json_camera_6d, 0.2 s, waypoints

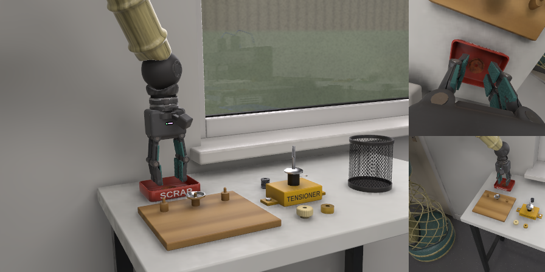R -81 84 919, 5 98 18, -91 12 -40, 44. Base. Camera 1222, -4 -98 -18
{"arm": {"position": [-0.081, 0.084, 0.919], "rotation": [0.409, 0.146, -0.901, -0.911, 0.116, -0.395], "gripper": 0.044}, "base": [0.000, 0.000, 0.000]}

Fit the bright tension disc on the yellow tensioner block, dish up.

{"arm": {"position": [-0.077, 0.073, 0.908], "rotation": [0.624, 0.107, -0.774, -0.780, 0.148, -0.608], "gripper": 0.047}, "base": [0.000, 0.000, 0.000]}
